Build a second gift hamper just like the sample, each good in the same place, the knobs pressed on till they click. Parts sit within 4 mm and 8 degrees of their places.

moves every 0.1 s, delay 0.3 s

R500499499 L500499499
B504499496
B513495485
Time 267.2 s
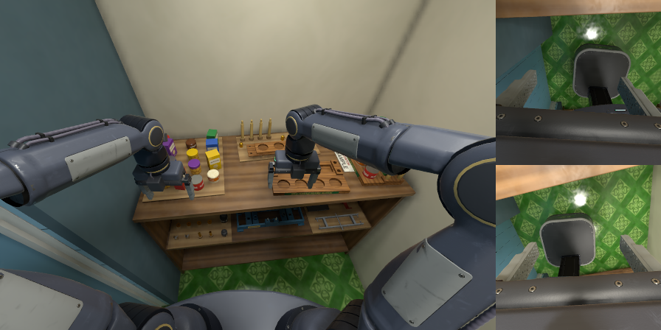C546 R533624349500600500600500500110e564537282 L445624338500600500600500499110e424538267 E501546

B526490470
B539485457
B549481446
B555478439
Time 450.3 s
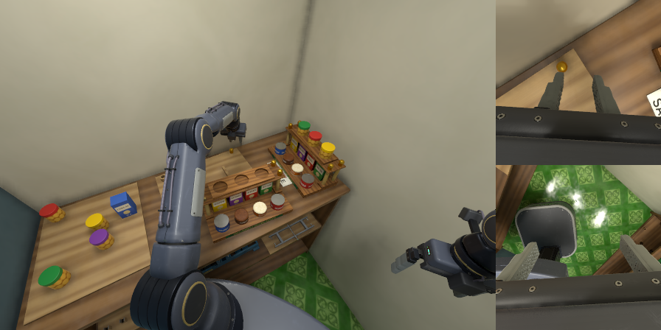C546 R600628285500600500593500462110e583540215 L484659444505593537599500487038e466578349 E523546

L499511500
hold
L500499499
hold
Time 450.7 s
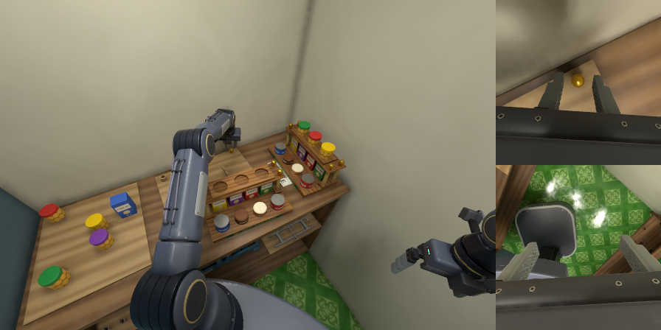C546 R600628285500600500593500462110e583540214 L478670449502593537600500496038e465589353 E523546

hold
hold
hold
L500499498
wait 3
L500501499
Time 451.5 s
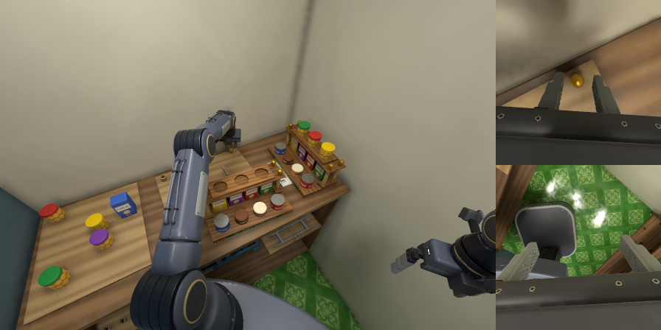C546 R600628285500600500593500462110e582540214 L479670449502593538600500496038e466589354 E523546

L500504498
L500512498
L500517499
L500517499
L500513499
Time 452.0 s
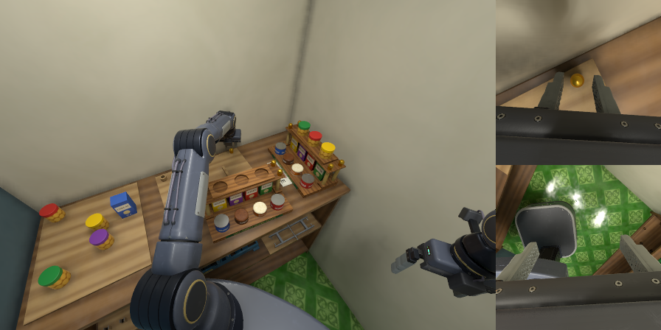C546 R600628285500600500593500462110e582540215 L479671448502593538600500496038e466589354 E523546

L499507499
hold
hold
L500499499500500500462
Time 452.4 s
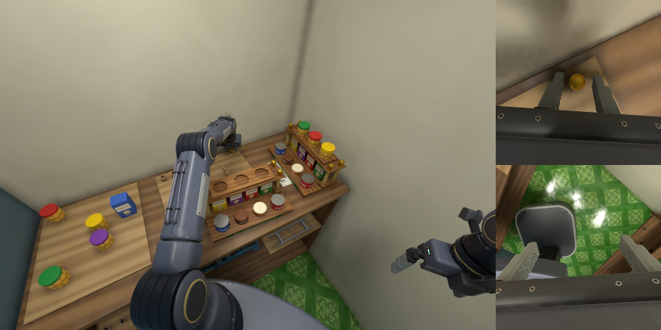C546 R600628285500600500593500462110e582540214 L479678448502593538600500496038e466592355 E523546

hold
hold
hold
hold
hold
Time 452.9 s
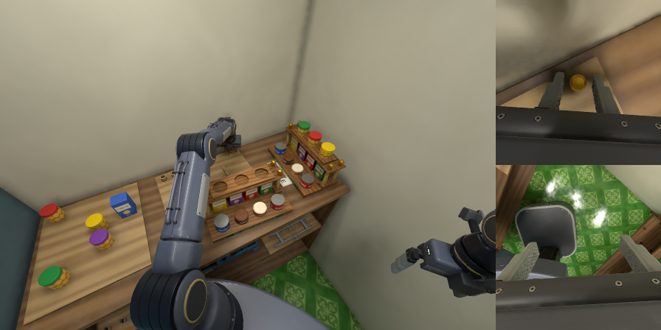C546 R600628285500600500593500462110e582540214 L479678448502593538600500496031e466593355 E523546

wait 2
L500490499500502500500
L500481497500504500500
L498472486500507500500
L496469474500510500500
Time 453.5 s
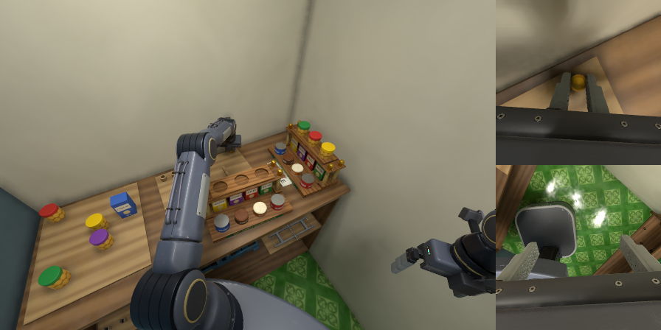C546 R600628285500600500593500462110e582540215 L479678448502593538600500496020e466593355 E523546

L494471461500513500500
L493476453499514500500
L491479450499514500500
L491479449499514500500
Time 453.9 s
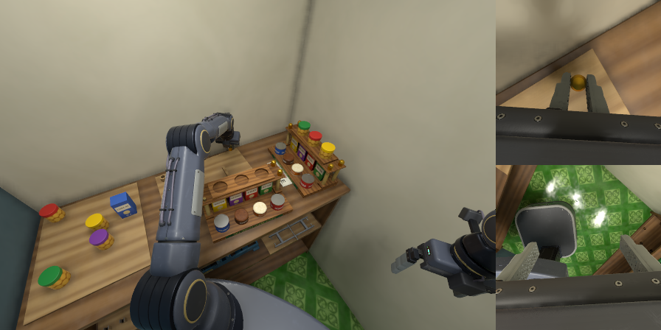C546 R600628285500600500593500462110e582540214 L478669443505593538599500486020e462582351 E523546

L490479448500514500500
L491479449500514499500
L491478449499514500500
L491478449499515500500
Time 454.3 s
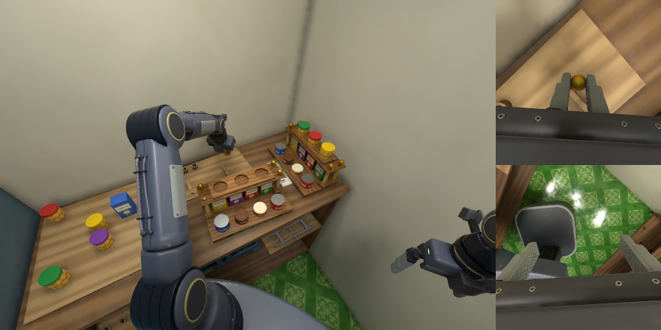C546 R600628285500600500593500462110e583540215 L475659424512593536594500467020e451563338 E523546

L491479449499514500500
L491479449499514500500
L491479449499514500500
L491479449499514500500
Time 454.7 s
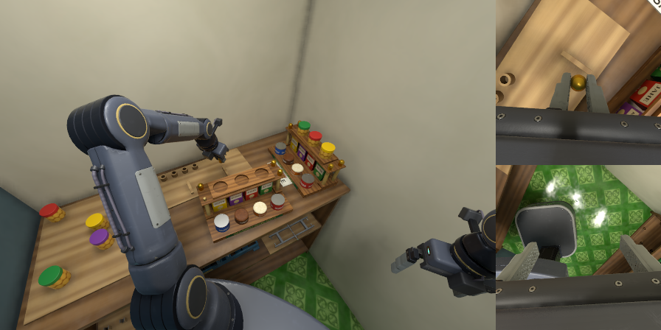C546 R600628285500600500593500462110e583540215 L472651403519592533585500448020e441551322 E523546

L490479448500515499500
L490479448500515499500
L491479449499514500500
L492482451499514500500
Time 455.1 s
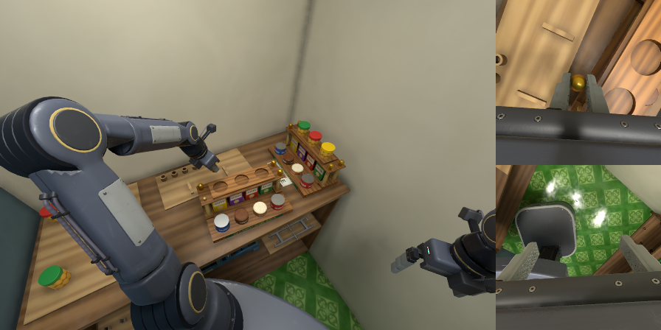C546 R600628286500600500593500462110e583540215 L468642382525593528574500432020e436543304 E523546

L493501461499514500500
L495521474499512500500
L497528488499509500500
L498523496500505500500
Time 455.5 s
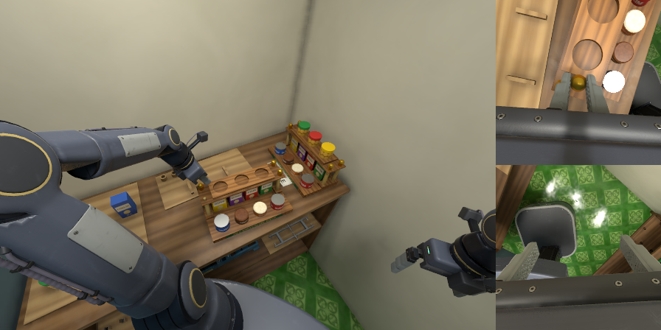C546 R600628286500600500593500462110e583540215 L465634361531593522558501418020e437537283 E523546

L500512499
L500504499
hold
hold
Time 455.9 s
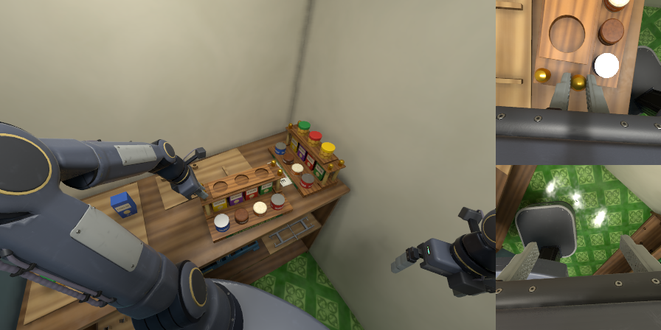C546 R600628286500600500593500462110e583540215 L463643354533593517546500411020e437538285 E523546

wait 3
L499499500
hold
hold
L500500499
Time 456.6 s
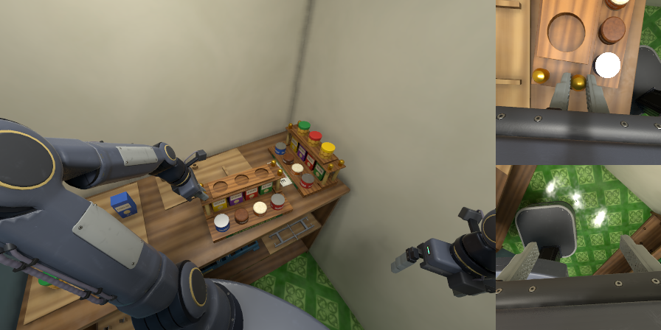C546 R600628286500600500593500462110e583540215 L463644354533593518546500411020e437538286 E523546

hold
L500501499
L500502499
L500503499
L500504499
L500505499
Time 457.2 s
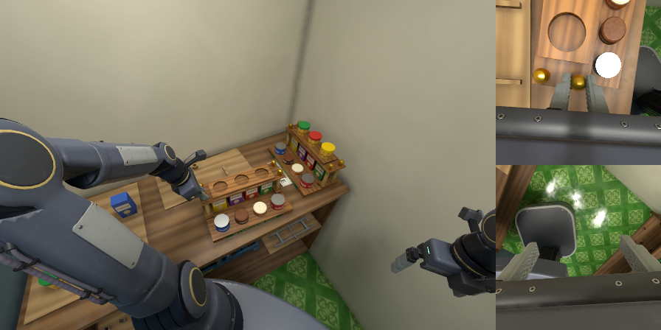C546 R600628286500600500593500462110e583540215 L463644354533593518546500411020e436538286 E523546

L500506499
L500506499
L500505499
L499503499
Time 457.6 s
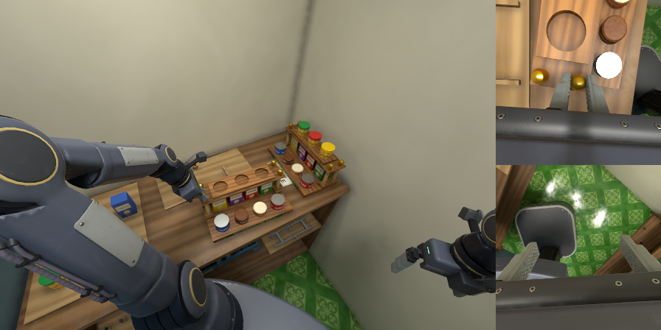C546 R600628286500600500593500462110e583540215 L463646354533593518546500411020e436538287 E523546

L499502499
hold
hold
L500504499
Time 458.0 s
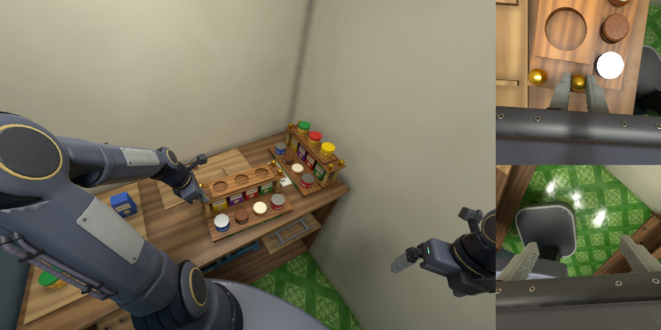C546 R600628286500600500593500462110e583540215 L463648354533593518546500411020e436539289 E523546

L500506499
L500508499
L500510498
hold
hold
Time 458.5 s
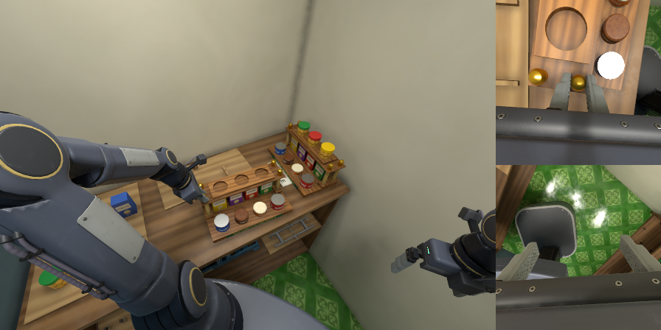C546 R600628286500600500593500462110e583540216 L463648355534592518546501411020e436539289 E523546

L500505499
L500501499
L500500499
hold
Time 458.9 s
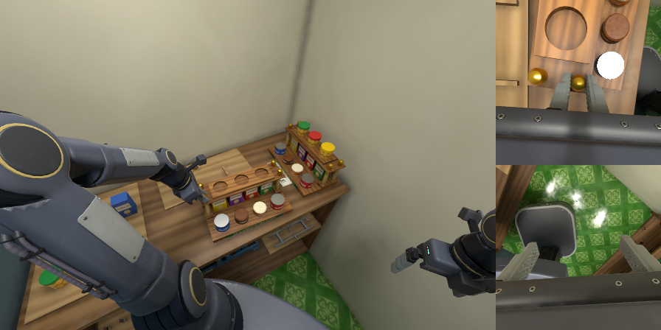C546 R600628286500600500593500462110e582540216 L463649355534592518546501411020e435539290 E523546

L500500499
hold
L500500499500500500511
hold
hold
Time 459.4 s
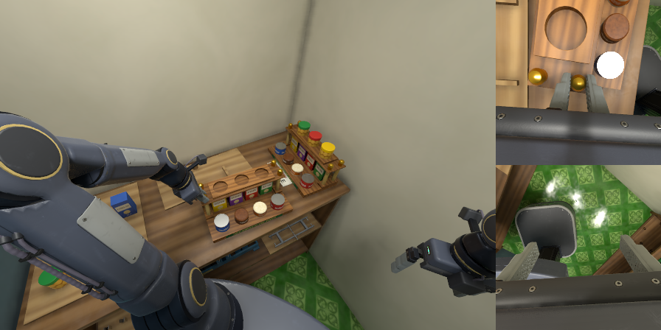C546 R600628286500600500593500462110e583540215 L463648354533593518547500411020e436539289 E523546

hold
hold
hold
L500498500
L500491500
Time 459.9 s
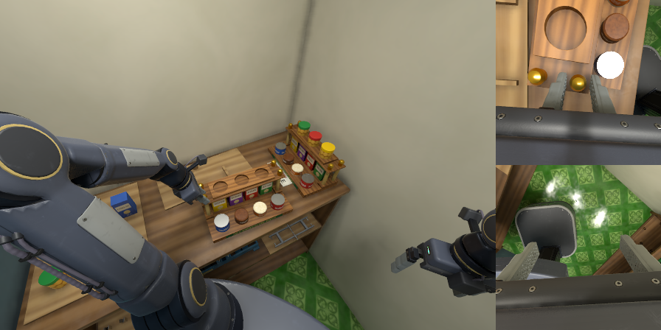C546 R600628286500600500593500462110e583540215 L463649354534593518547500411031e436539289 E523546

L498482499499499500500
L488476498498494501500
L476477497496489502500
L461489495495486503500
L449502494495485504539
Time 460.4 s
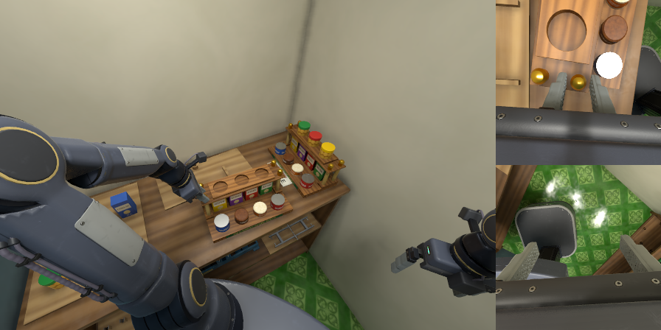C546 R600628286500600500593500462110e583540215 L463645354533593517547500412031e436538286 E523546

L444509494495484503500
L443510494495484503500
L444510494495485504500
L443510494494485504500
